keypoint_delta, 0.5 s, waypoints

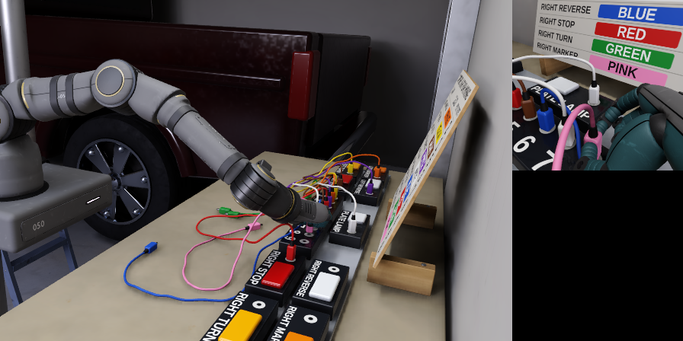R 134 374 858, 9 72 69, 100 -5 -8, 3, tips 16 27 91, 16 49 92, 6 37 53. Base. Camera 432, 2 29 96, 100 -6 0

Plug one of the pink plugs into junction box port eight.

R500513501504500499495500499t501518489i503483487m500500500 B500500500
